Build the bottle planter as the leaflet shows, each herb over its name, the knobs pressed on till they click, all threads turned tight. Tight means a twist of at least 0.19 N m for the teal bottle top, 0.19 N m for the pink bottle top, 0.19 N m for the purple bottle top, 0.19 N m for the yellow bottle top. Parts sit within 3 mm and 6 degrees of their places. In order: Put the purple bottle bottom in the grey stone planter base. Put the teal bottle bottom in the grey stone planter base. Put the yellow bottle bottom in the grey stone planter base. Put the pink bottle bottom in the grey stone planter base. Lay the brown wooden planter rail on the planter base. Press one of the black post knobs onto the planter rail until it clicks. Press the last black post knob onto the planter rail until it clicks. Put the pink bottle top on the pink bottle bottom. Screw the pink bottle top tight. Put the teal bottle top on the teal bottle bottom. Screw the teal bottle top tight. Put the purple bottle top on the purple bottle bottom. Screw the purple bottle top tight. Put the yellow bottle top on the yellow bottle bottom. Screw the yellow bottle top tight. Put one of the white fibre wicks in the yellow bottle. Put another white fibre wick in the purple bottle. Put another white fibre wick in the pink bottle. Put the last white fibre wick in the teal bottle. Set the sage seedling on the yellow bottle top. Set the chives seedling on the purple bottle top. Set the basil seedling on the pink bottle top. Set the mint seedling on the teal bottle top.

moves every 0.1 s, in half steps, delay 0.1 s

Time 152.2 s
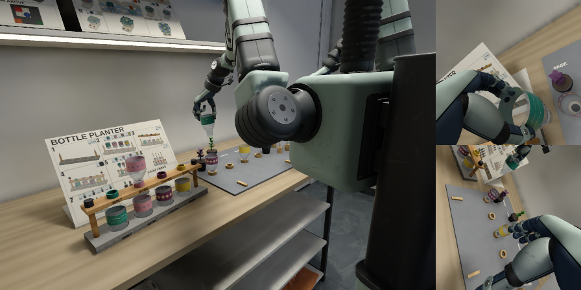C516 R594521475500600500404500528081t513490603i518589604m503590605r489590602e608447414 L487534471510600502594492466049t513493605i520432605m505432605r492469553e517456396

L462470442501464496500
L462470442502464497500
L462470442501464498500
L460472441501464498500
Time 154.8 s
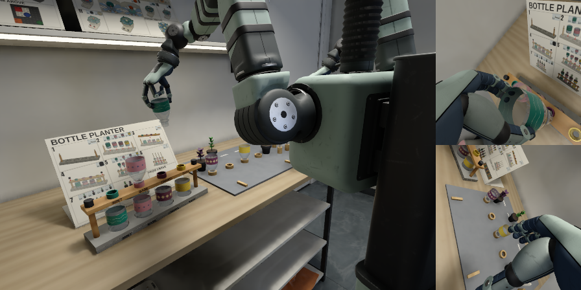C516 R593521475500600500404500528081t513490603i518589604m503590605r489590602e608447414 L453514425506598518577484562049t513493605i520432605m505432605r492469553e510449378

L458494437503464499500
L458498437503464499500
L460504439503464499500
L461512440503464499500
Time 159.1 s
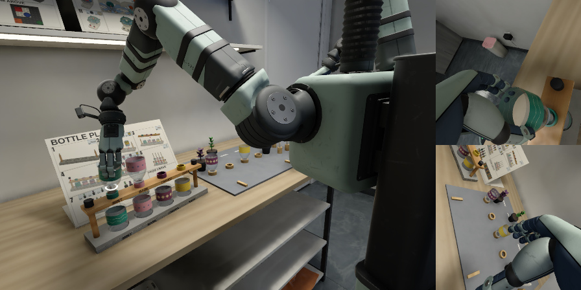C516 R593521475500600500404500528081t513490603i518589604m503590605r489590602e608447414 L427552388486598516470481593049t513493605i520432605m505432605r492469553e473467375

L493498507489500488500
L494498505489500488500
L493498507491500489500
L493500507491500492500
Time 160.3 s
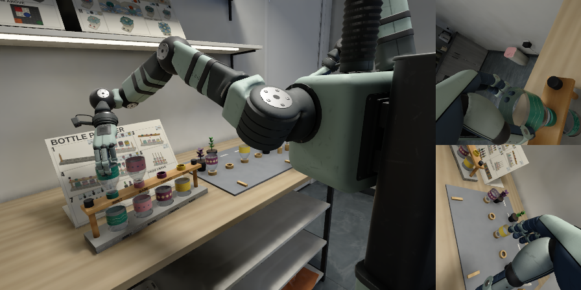C516 R593521474500600500404500528081t513490603i518589604m503590605r489590602e608447414 L423553391503600500468501595049t513493605i520431605m505432605r492469553e475483400

L500500500499500504500
L500500500498508506500
L501500496499544504500
L499500497499584502500
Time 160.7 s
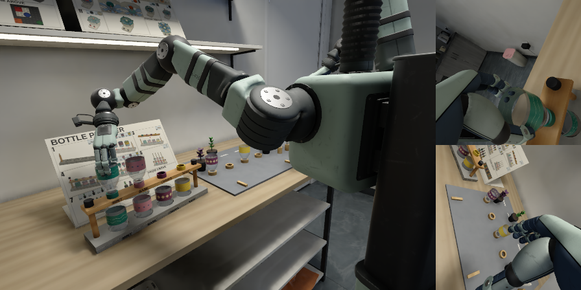C516 R593521475500600500404500528081t513490603i518589604m503590605r489590602e608447414 L422553392500600499474501597049t513493605i520431605m505432605r492469553e476479398

L501500498500602500500
L500500500500606500500
L500502500502604501500
L500502500500604500500
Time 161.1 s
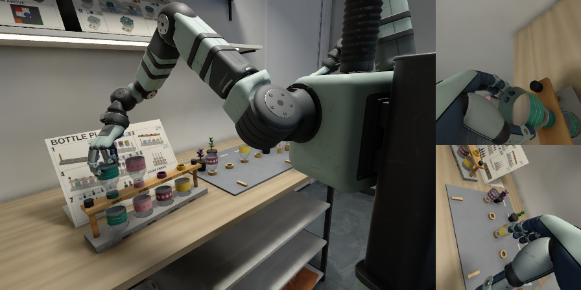C516 R593521474500600500404500528081t513490603i518589604m503590605r489590602e608447414 L422553392500600499547501588049t513493605i520431605m505432605r492469553e482464385

L500502500500606500500
L502502501500604500500
L502502501500604500500e516472424
L502502501500606500500e523476448
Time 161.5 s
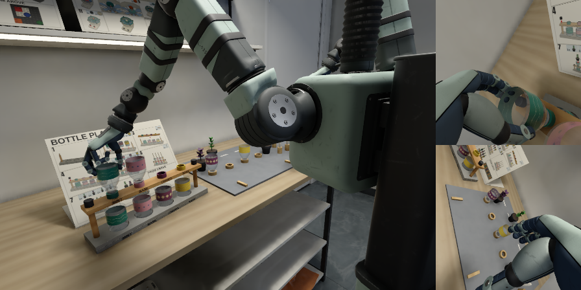C516 R593521475500600500404500528081t513490603i518589604m503590605r489590602e608447414 L422553392500600499593501538049t513493605i520431605m505432605r492469553e485457372

L503502499501606498500e520484467
L503502499501606498500e502496482
L503502499500606500500e480510494
L503502499500606500500e460524509
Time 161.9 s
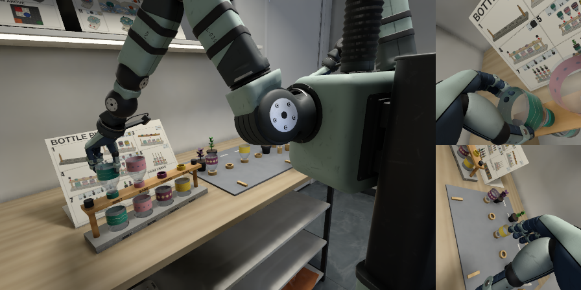C516 R593521474500600500404500528081t513490603i518589604m503590605r489590602e608447414 L422554392500600499592500461049t512493605i520431605m505432605r492469553e489453364

L501500498500606500500e443540524
L502500497498608499500e432552519
L505500496498608499500
L505502496498608499500
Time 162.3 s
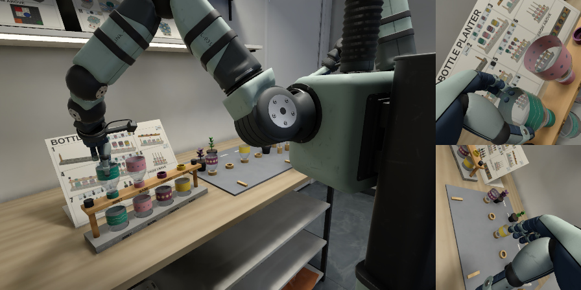C516 R593521475500600500404500528081t513490603i518589604m503590605r489590602e608447414 L422554392499600500538500407049t512493605i520431605m505432605r492469553e478461367

L505502493498608499500
L505502493498600499500
L502502494498562499500
L502502494497520501500
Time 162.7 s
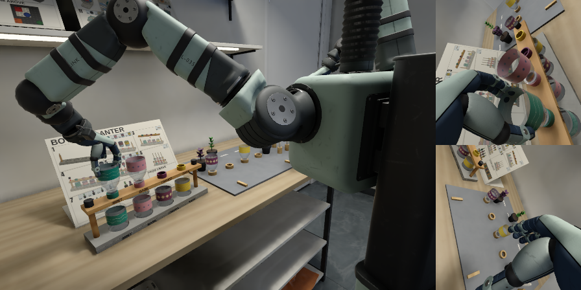C516 R593521474500600500404500528081t513490603i518589604m503590605r489590602e608447414 L423554393500600500461500408049t513493605i520431605m505432605r492469553e464474359

hold
hold
Lt501489499i500506499m500505499r500501501
L501502496497500498500t501496500i500502500m500502500
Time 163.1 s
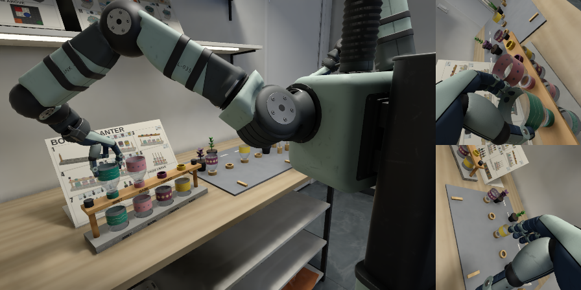C516 R593521475500600500404500528081t513490603i518589604m503590605r489590602e608447414 L423554392499600501452500412049t512493605i520431605m505432605r492469553e463476359

L502500494497498498500t500501500i500499500m500500501r500499500
L502500494t500501500m500499500r500499499
L502502494497498501500t500501500
L502502497497492501500t500501500i500499500m500499499
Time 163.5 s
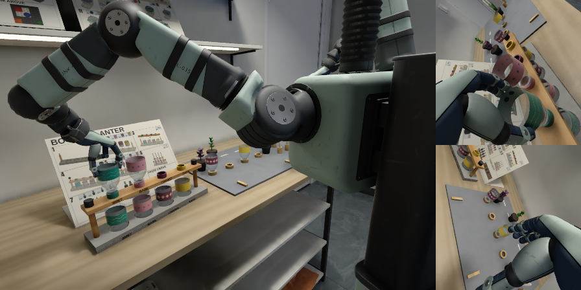C516 R593521475500600500404500528081t513490603i518589604m503590605r489590602e608447414 L423554392500600500452500412052t512494605i520429605m505430606r492469553e463476358

L502500497498456499500t500503500i500498500m500498500
L501498498500416500500t500506500i500492500m500492500r500499501
L501496498501398503500m501491500r500498502
L504496498501394503500t500502500i500496500m501494500e564444551
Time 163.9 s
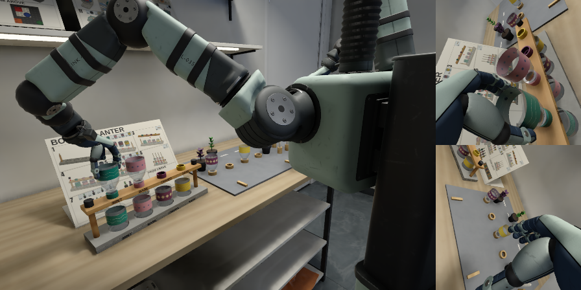C516 R593521475500600500404500528081t513490603i518589604m503590605r489590602e608447414 L422554392501600499482500402058t512497605i520426605m505426605r492469553e468470361

L503496499499394502500m500499500r500498502
L500498500499396502500m500501500
L500498500501396503500e568476581
L501498498502396501500
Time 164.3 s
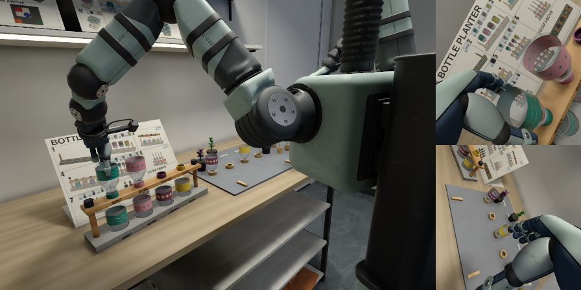C516 R593521475500600500404500528081t513490603i518589604m503590605r489590602e608447414 L423554392500600499558499419065t512499605i520422605m505421605r492467555e482459373

L503498499500394500500
L503498499500394500500
L503498502501394503500
L502498501501394503500
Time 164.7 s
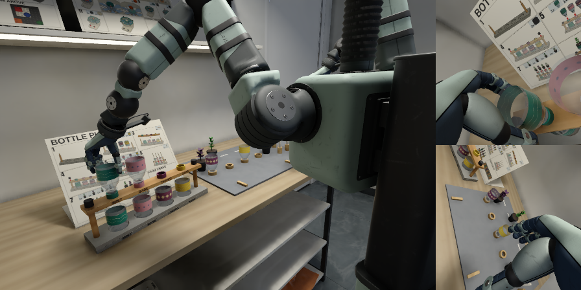C516 R593521475500600500404500528081t513490603i518589604m503590605r489590602e608447414 L422554391501600499599499483065t512499605i520422605m505421605r492466556e498459393

L500498500500394500500
L501498498500394500500
L501500498502394501500
L501500498502396501500
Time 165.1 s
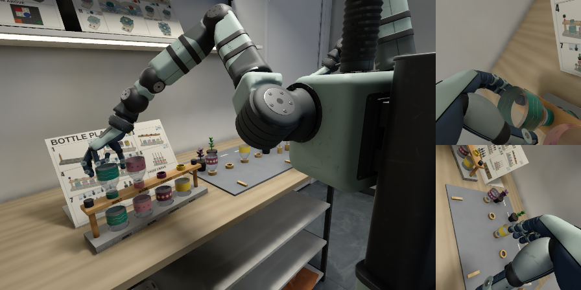C516 R594521475500600500404500528081t513490603i518589604m503590605r489590602e608447414 L423554392500600499581501559065t512499605i520422605m505421605r492466556e504467406

L501500498500394500500
L501500498500394500500
L501500498500394500500
L502498497500402500500
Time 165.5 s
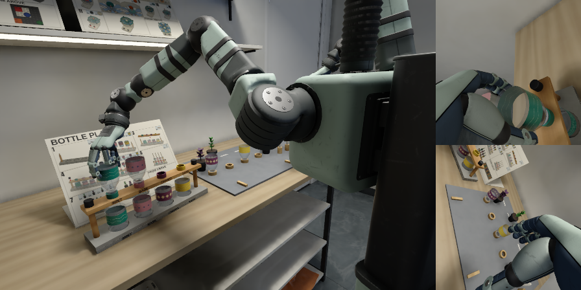C516 R593521475500600500404500528081t513490603i518589604m503590605r489590602e608447414 L422554392499600499505501600065t512499605i520422605m505421605r492466556e488474404

L502498497500440500500
L504498498
L506498499500498500500
hold
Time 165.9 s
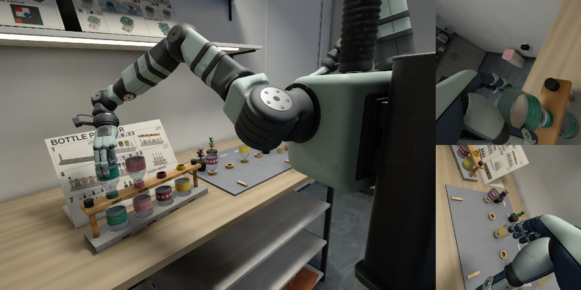C516 R593521474500600500404500528081t513490603i518589604m503590605r489590602e608447414 L422554392499600499469501595065t512499605i520422605m505421605r492466556e482476401

Lt500499500i500502500m500502500
L501498498t500496500i500506500m500505500
L500496500m500505500
Lt500496500i500505500m500505500
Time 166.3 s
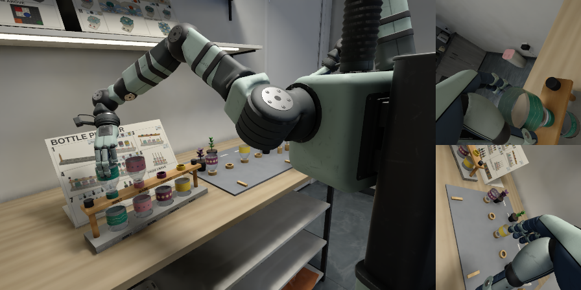C516 R593521475500600500404500528081t513490603i518589604m503590605r489590602e608447414 L423554392499600499469501595062t512498605i520424605m505423605r492466556e482476401

Lt500496500i500505500m500505500
Lt500496500i500505500m500505500
Lt500496500i500500501m500505500
L501498498t500498500i500502500m500501500
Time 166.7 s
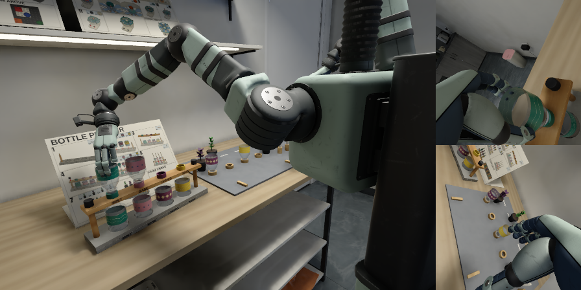C516 R593521475500600500404500528081t513490603i518589604m503590605r489590602e608447414 L422554392500600499469501595052t512494605i520429605m505430605r492466556e482476402

L501498498502506501500t501492500i500505500m500503499r500500498
L501498498500542500500t501486499i499508499m500506499
L503498499500584500500t501484498i499508499m500508498r500500497
L503498499500602500500t501484498i499509499
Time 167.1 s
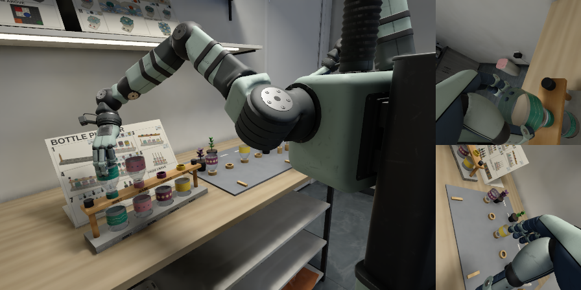C516 R593521475500600500404500528081t513490603i518589604m503590605r489590602e608447414 L422554392500600500501500600049t513492605i520430605m505430605r492466553e489473405

L503498499500604500500i500510499m500509498r500500498
L503498499500606500500m500509499r500500498e568480515
L502498501500604500500r500500498
L502498501500606500500
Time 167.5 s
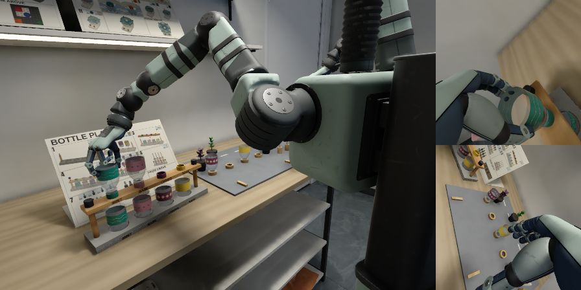C516 R593521475500600500404500528081t513490603i518589604m503590605r489590602e608447414 L422554392500600500564500577049t513492604i520430605m505430605r492466551e501469407

L502498501500606500500r500500498
L503498499499606502500
L501498498500606500500
L501498498500606500500r500499498
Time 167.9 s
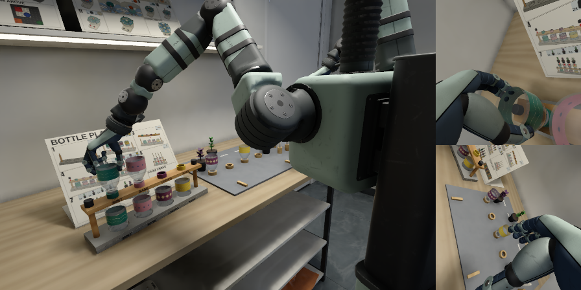C516 R593521475500600500404500528081t513490603i518589604m503590605r489590602e608447414 L422554392500600499600500509049t513492604i520430605m505430605r492466549e503463401

L501500498500606500500
L503500499500606500500
L503500499500606500500
L504498498500606500500r499499499e427524426
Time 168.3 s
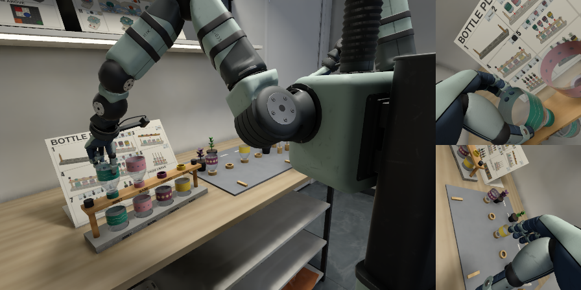C516 R593521474500600500404500528081t513490603i518589604m503590605r489590602e608447414 L422554392500600499570500429049t513492604i520430605m505431605r492465547e485458375

L504498498500608500500
L503500499499606502500
L504500498500606500500
L504500498498606499500
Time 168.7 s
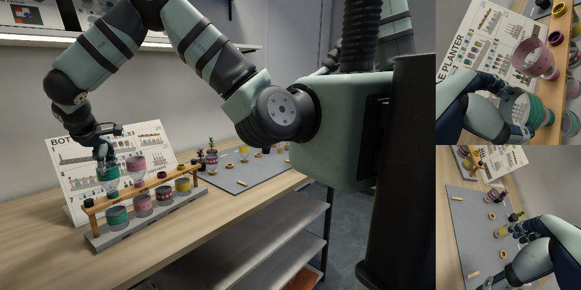C516 R593521475500600500404500528081t513490603i518589604m503590605r489590602e608447414 L422554392499600500508500400049t513492604i520430605m505431605r491464547e474464366

L504500498498598499500
L502500497500560500500t499484498r500499500
hold
hold
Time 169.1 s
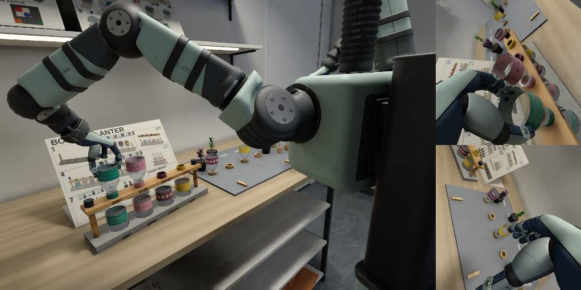C516 R593521475500600500404500528081t513490603i518589604m503590605r489590602e608447414 L422554392499600500452500412049t513492604i520430605m505431605r491464546e463476359

hold
L502500497498500499500t500488500i499507500m500506499
Lt500496500i500502500m500502500
Lt501500500i500499500m500500501
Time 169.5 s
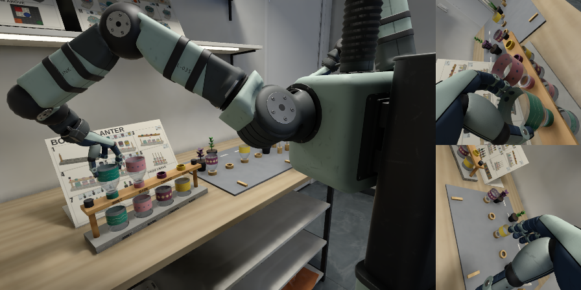C516 R593521475500600500404500528081t513490603i518589604m503590605r489590602e608447414 L422554392500600500452500412050t512492604i520430605m505430605r491463546e462477359

L504498498499498502500t500501500m500499500
Lt500501500
L503500499500492500500t500501500i500499500
L503500499500456500500t500503500i500497500m500498500
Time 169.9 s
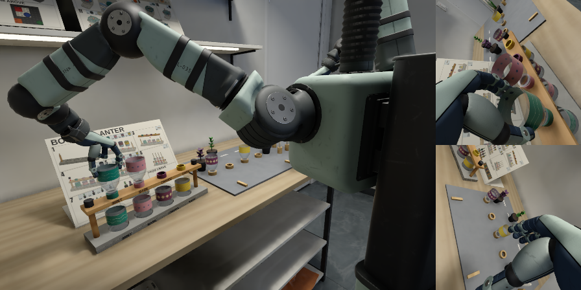C516 R593521475500600500404500528081t513490603i518589604m503590605r489590602e608447414 L423554392499600499453499412053t512494604i520428605m505428606r491463547e463476360

L503498499502414501500t500506500i500493500m500493500r500501502
L503494499502392501500m500492500r500501504
L503494499502390501500i500497500m500496500r500501505
L503496499499390502500r500501505
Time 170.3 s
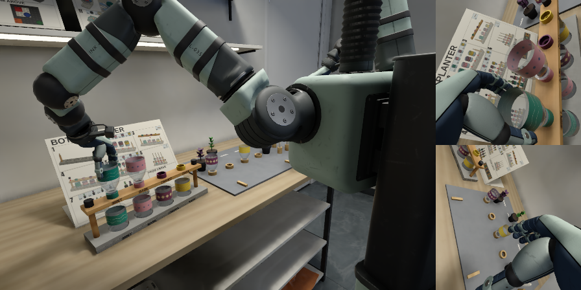C516 R593521475500600500404500528081t513490603i518589604m503590605r489590602e608447414 L422554392500600500515500401065t512499604i520422605m505422606r491465549e472466365

L501498498499390502500r500501504
L500498500502392501500r501501503
L502498501502392501500r501501502
L503498499500390500500
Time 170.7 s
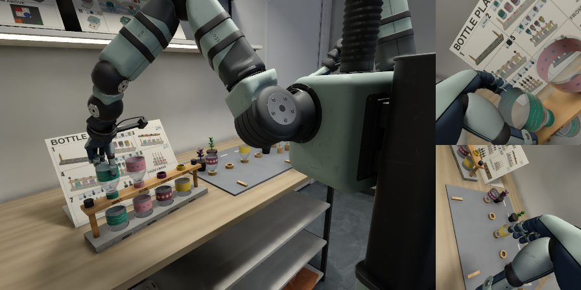C516 R593521475500600500404500528081t513490603i518589604m503590605r489590602e608447414 L422554392500600500583500444066t512500604i520422605m505422606r492466554e487458378

L503498499500392500500r500500501
L502498501501390503500
L502498501501388503500
L502498501502388501500
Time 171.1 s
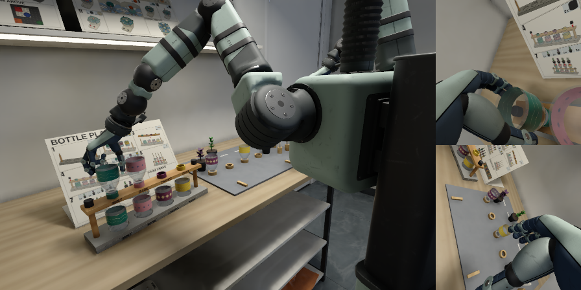C516 R593521475500600500404500528081t513490603i518589604m503590605r489590602e608447414 L423554392500600499597501522066t512500604i520422605m505422606r492466555e502462399

L501500498500390500500
L501500498500390500500
L501500498502390501500
L501500498502390501500
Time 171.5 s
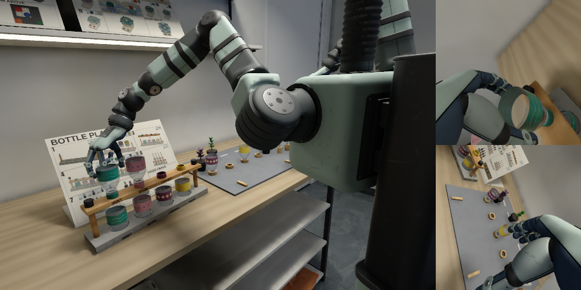C516 R593521475500600500404500528081t513490603i518589604m503590605r489590602e608447414 L423554392499600499550501587066t512500604i520422605m505422606r492466555e501469407

L501500498501390498500
L501500498501390498500
L502498497500398500500
L502498497500436500500
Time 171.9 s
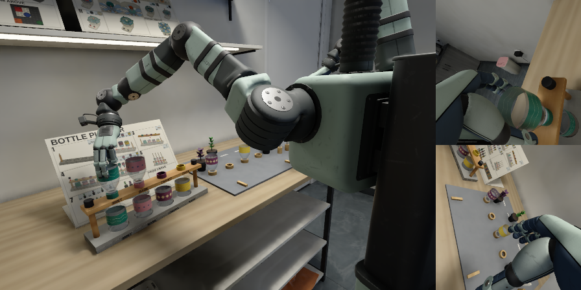C516 R593521475500600500404500528081t513490603i518589604m503590605r489590602e608447414 L422554392499600499469500595066t512500604i520422605m505422606r492466555e485475402

L504498498501478498500
hold
hold
hold
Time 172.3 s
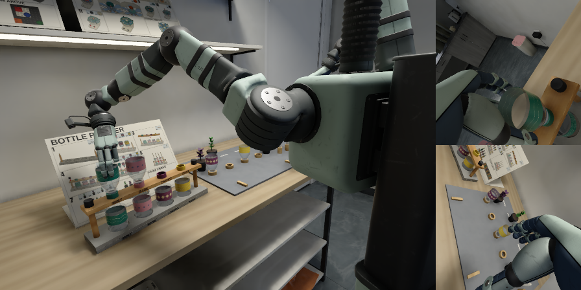C516 R593521475500600500404500528081t513490603i518589604m503590605r489590602e608447414 L423554392500600500452500588066t512500604i520422605m505422606r492466555e478478399

hold
hold
L501500496
hold
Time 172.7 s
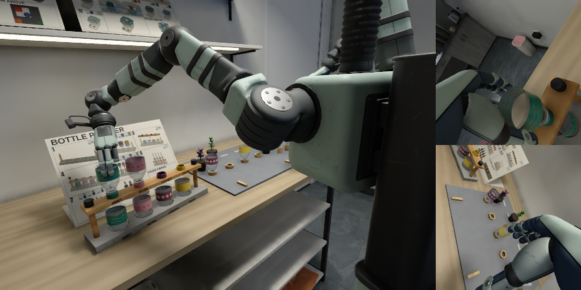C516 R593521475500600500404500528081t513490603i518589604m503590605r489590602e608447414 L422554392500600500452500588066t512500604i520422605m505422606r492466555e478478399

hold
L503498499
hold
Lt501496500i500504500m500503499
L501498498t501494500i500506500m500505499
Lm500505500
Lt500495500i500506500m500505500
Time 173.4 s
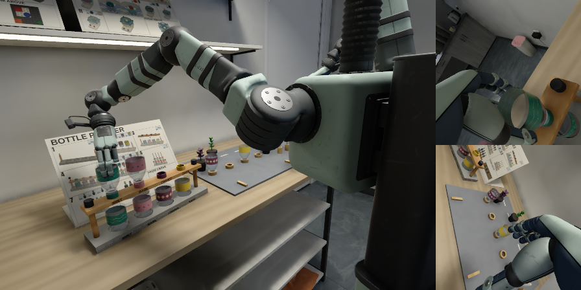C516 R593521475500600500404500528081t513490603i518589604m503590605r489590602e608447414 L422554392500600500453500588059t513497604i520425605m505424605r492466555e478478399

Lt500495500i500506500m500505500
Lt500495500m500505500
Lt499500500i500499500m500505500
Lt500494500i499503500m500502500
L503498499500522500500t501487500i499506500m500504500r500500498
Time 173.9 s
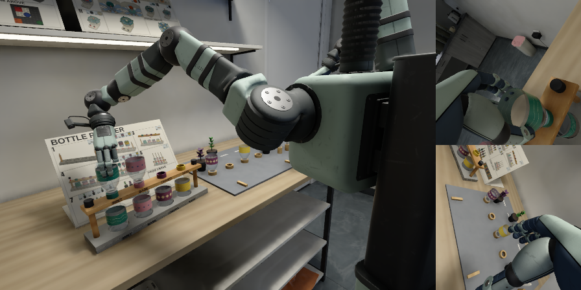C516 R593521475500600500404500528081t513490603i518589604m503590605r489590602e608447414 L422554391500600500453500588051t513494604i520430605m505430605r492466555e478478399

L503498499500564500500t501482499i499509500m500506499
L503498499499596502500t501483498r500500497
L503498499499606502500i499509499m500508498e586476541
L503498499500606500500t500484498r500500498
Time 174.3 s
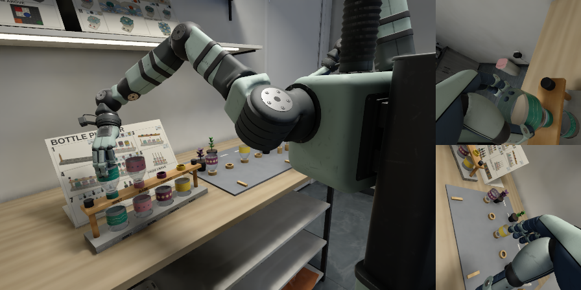C516 R593521475500600500404500528081t513490603i518589604m503590605r489590602e608447414 L422554392500600499492501600049t513491605i520430606m505430605r492466553e487474403

L501498498500606500500r500500498
L501498498500606500500
L501498498500606500500i500509499r500500498
L501498498500606500500e517474482
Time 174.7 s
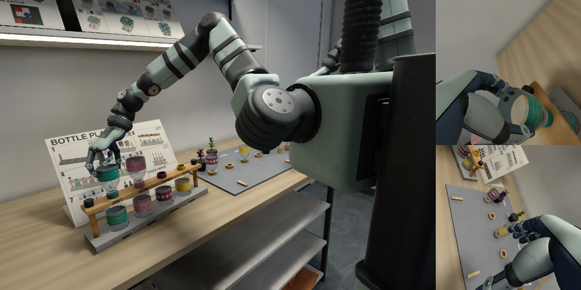C516 R593521475500600500404500528081t513490603i518589604m503590605r489590602e608447414 L422554392500600500566500576049t514492605i520430605m505430605r492466551e502469407

L498498499499606502500t499484498r500500498
L498500499499604502500
L499500497500604500500
L501498496500606500500t499483498r500499499
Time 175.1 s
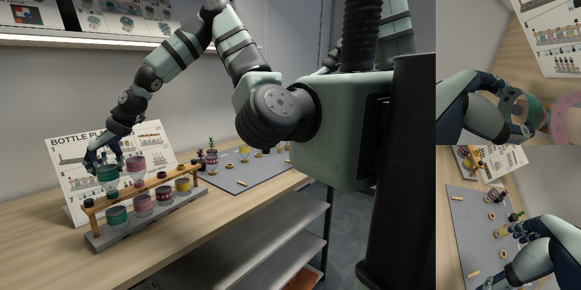C516 R593521475500600500404500528081t513490603i518589604m503590605r489590602e608447414 L423555392500600499600500497049t513492604i520431605m505430605r492466549e498460395

L501500496500606500500
L499500497500608500500
L499500497500608500500
L501500496500594500500r500499499
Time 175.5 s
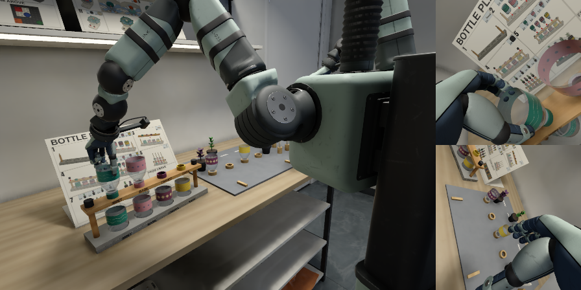C516 R593521475500600500404500528081t513490603i518589604m503590605r489590602e608447414 L423554392500600499575500434049t514492605i520431605m505431605r492465548e486458378

L502500497500572500500t496483498m501507499
L503498499500496500500t492484498
hold
hold
